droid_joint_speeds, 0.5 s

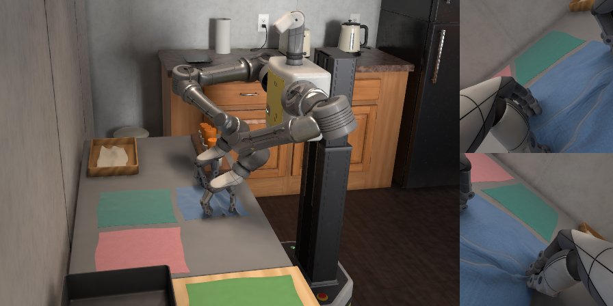R joints 93 4 -86 100 -127 94 -63, 421 181 19, 1 -1 -100, 100 0 1, 0, tips 17 40 135, 26 53 136, 10 57 137, -11 52 132. L joints 43 102 -66 138 -142 47 -103, 413 371 16, 3 0 -100, -100 0 -3, 53, tips 12 -9 134, 24 -76 134, 7 -82 134, -11 -84 131. Torso joints 640. Base. Camera 729 1895 853, -21 -90 -38, -98 21 3

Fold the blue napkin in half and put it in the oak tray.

[0.00, 0.00, 0.00, 0.00, 0.00, 0.00, 0.00, 1.00, 0.000, 0.000, 0.000, 0.000, 0.000, 0.000, 0.000, 0.000, 0.000, 0.000, 0.000, 0.000, -0.01, 0.02, 0.01, 0.03, -0.05, 0.00, 0.04, 0.39, -0.002, 0.061, 0.008, 0.004, -0.045, 0.007, 0.001, -0.026, 0.004, 0.000, -0.019, 0.000, 0.000, 0.000, 0.000, 0.000]
